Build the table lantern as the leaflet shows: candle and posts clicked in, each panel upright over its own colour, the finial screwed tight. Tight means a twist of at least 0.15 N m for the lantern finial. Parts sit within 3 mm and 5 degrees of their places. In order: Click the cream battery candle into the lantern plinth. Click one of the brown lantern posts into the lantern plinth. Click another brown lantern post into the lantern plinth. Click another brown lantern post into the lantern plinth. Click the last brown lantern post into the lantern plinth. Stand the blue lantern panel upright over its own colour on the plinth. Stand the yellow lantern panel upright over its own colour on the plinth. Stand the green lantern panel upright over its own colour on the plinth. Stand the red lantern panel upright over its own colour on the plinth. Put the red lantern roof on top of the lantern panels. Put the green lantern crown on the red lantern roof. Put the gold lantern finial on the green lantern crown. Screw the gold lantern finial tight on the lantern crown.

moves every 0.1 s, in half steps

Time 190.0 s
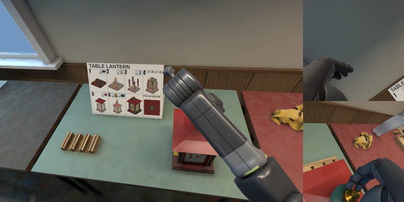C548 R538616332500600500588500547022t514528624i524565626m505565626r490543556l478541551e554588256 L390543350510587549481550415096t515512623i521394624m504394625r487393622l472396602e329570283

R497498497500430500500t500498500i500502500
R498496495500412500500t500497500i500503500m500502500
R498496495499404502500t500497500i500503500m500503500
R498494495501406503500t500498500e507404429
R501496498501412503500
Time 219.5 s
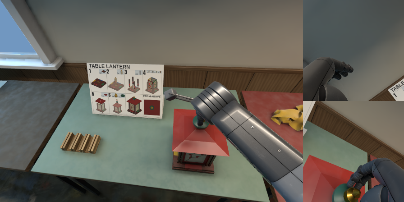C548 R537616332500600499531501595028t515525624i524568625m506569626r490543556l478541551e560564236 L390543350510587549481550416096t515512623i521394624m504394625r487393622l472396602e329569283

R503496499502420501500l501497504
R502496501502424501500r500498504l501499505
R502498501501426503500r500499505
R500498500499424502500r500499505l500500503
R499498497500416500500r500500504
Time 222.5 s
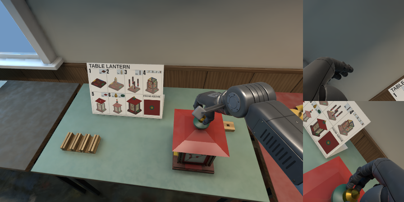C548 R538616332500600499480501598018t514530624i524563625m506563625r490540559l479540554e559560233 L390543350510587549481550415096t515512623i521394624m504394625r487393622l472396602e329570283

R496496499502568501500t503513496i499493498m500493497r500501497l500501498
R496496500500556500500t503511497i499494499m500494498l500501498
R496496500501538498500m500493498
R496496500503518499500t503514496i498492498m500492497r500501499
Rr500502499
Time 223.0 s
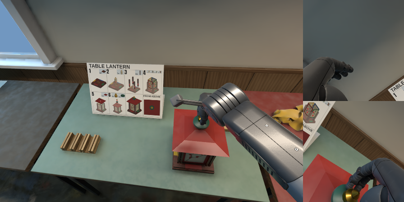C548 R538616332500600500522500598019t514529624i524563626m506563626r490541557l478541551e559559234 L390543350510587549481550415096t515512623i521394624m504394625r487393622l472396602e329570283

Ri498493498m500493497
Rt503513497i499494498
Rt504523492i498489496m500489495
R496498499498502499500t505532487i498484494m499485493
R496498499498508499500t506533486
R496496499500514500500t506534486i497483494m499483493
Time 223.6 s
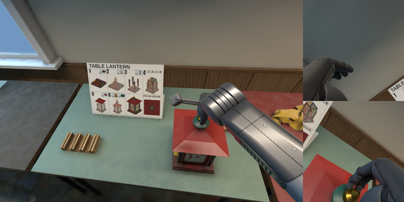C548 R538616332500600500524500597017t514530624i525562625m505563625r490543556l478542551e559560234 L390543350510587549481550415096t515512623i521394624m504394625r487393622l472396602e329570283

R498496499500522500500
R498496499500528500500t506532486m501484493
R496496499500532500500t505530487i497484494m501486493
R496498499500534500500t504527490i498486495m501487495
R496498499500534500500t504524491i498487495m499488495
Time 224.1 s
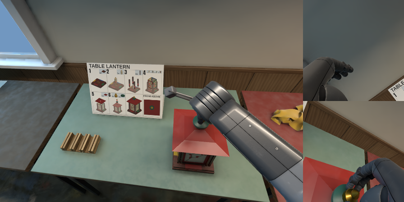C548 R538616332500600500548500588017t515530624i524562625m506563626r490543556l478542551e559566238 L390543350510587549481550415096t515512623i521394624m504394625r487393622l472396602e329570283

R496496499500532500500t504522492i498488496m499489495
R496498499500532500500t504520493i497490497m499490496
R496498499500532500500t504519494
R496496499498534499500
R496496499498534499500t504522493i498488496m500489496
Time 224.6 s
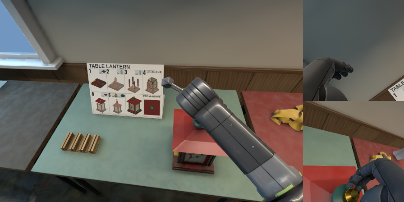C548 R538616332500600500572500569018t515530624i524563626m505563626r490543556l478542551e558581246 L390543350510587549481550415096t515512623i521394624m504394625r487393622l472396602e329570283

R496498499500532500500t504523492
R496498499501532498500t504524491i498487495m500488495
R497498497498532499500
R496498499498532499500
R496498499500534500500t506525491e482520534
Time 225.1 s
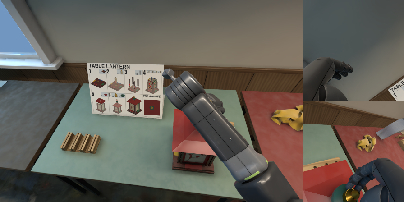C548 R538616332500600500590500544018t514530624i524562625m506563626r490543556l478542551e553591256 L390543350510587549481550415096t515512623i521394624m504394625r487393622l472396602e329570283

R496498499500532500500t506526490i497487495m500487494e491490527
R497498497498524499500t507527490m500486494e500474515
hold
R497496497500504500500
Ri498486495
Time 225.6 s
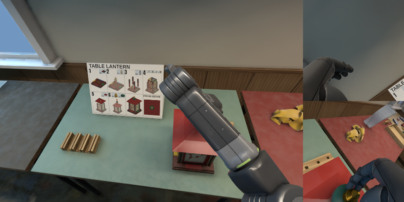C548 R538616332500600500596500528018t514530624i523563625m506563626r490543556l478542551e552589260 L390543350510587549481550415096t515512623i521394624m504394625r487393622l472396602e329570283

Rt507526490
R497496497500496500500t503513496i499494498m500493497
R497496497500492500500t499500500i499500500m500500501
R497496497500478500500t500499500i499501500m500501500
R497496497500460500500t500498500i499501500m500501500
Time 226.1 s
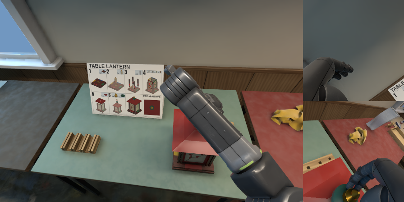C548 R538616332500600500593500536021t514529624i524564626m506565627r490543556l478542551e553587257 L390543350510587549481550415096t515512623i521394624m504394625r487393622l472396602e329570283

R499498497499438502500t500498500i500502500m500502499
R499498497499418502500t500497500i500503500m500503500
R498496495500406500500t500496500i500505500m500505499r500498503l500499503
R498496495502404501500t501497500i500503500m500503500r500498506
R500496496501408503500r500499504l501497504
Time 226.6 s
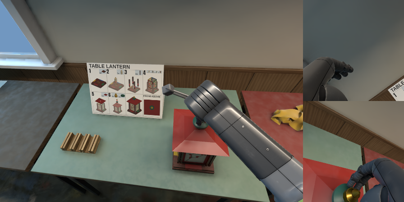C548 R538617332501600499544501590030t514524624i523570626m506570625r490541559l478541553e560569238 L390543350510587549481550415096t515512623i521394624m504394625r487393622l472396602e329570283

R501496498501414503500t501500500r500500503l501499504
R502496501502420501500r500500502l500500503
R502496501502422501500l500500503
R503496499502424501500r500500502
R501498498502420501500r500500502l500500502
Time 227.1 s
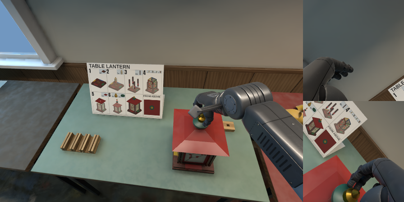C548 R538616332500600499471501596031t515524624i523570626m506570626r490541563l479539558e560563233 L390543350510587549481550415096t515512623i521394624m504394625r487393622l472396602e329570283

R500498500500414500500r500500502l500500502
R498498499500422500500r500500502
R496498499500436500500
R496496499500460500500r500499501
R497496497500482500500
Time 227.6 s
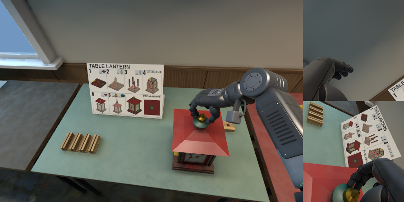C548 R538616332500600500421500561030t515524624i523570626m506570626r490541565l478539560e559575243 L390543350510587549481550415096t515512623i521394624m504394625r487393622l472396602e329570283

R499496497500496500500
hold
hold
R499498497500502500500t500505500i500494500m500494500
R499498497500504500500
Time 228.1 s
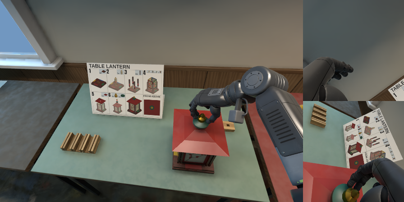C548 R538616332500600500420500560029t515525624i523569626m506569626r490540566l478539560e559575244 L390543350510587549481550415096t515512623i521394624m504394625r487393622l472396602e329570283

R497498497500510500500i500494500m500494500
R497496497500516500500t500504500i500499499m500497499
R499496497500524500500t501506498i500496498m500496498
R499498497501530498500t502520494i499489497m500490496r500501498l501500498
R497498497501532498500t504532487i498483495m499484493r500500497l501500497
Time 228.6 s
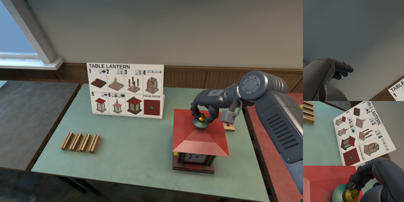C548 R538616332500600500432500573020t514529624i524564625m506564625r490540565l479539560e560571240 L390543350510587549481550415096t515512623i521394624m504394625r487393622l472396602e329570283

R497496497500532500500t505534485i497482494m499482492
R497496497500534500500t507535484i497482493m499482491r500500497l501500497
R499496497500534500500r500500497
R499496497500532500500t508534485m499482492l501500498
R496496499500532500500t508532486i496484494m499483492r500500497l500500498
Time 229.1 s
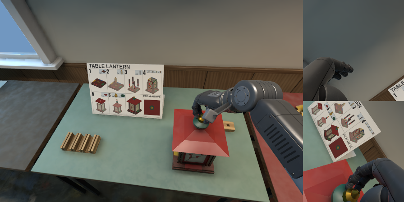C548 R538616332500600499457500590017t513531624i525562625m506563625r491540561l480539555e560565234 L390543350510587549481550415096t515512623i521394624m504394625r487393622l472396602e329570283

R496496499501532498500t508529488i496485495m500484493l500500498
R496496499503534499500t508527490i496487496m500485494r500501497l500500498
R496496499502534501500t508525491m500486495l500501498e500490489
R497496497500532500500t508524492i497488496m499487495
R498496499500532500500t508522493i498488496m500488495r499501499
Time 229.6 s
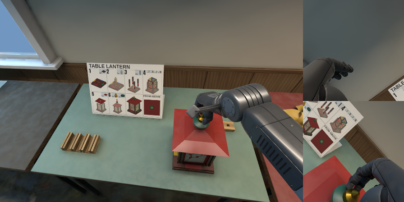C548 R538616332500600500486500599018t513530624i524562626m506564626r491541557l479540552e560562232 L390543350510587549481550415096t515512623i521394624m504394625r487393622l472396602e329570283

R498496499500532500500t508520493i498490496m499489495r499501499l500501499
R496496499500526500500t508519494i498491497
R497496497500518500500t509519494m499490496r500501499
R499496497500512500500t510522493i497490497m500488495r500502499l500501499
R496498499500498500500t510525491i497488496m500487494
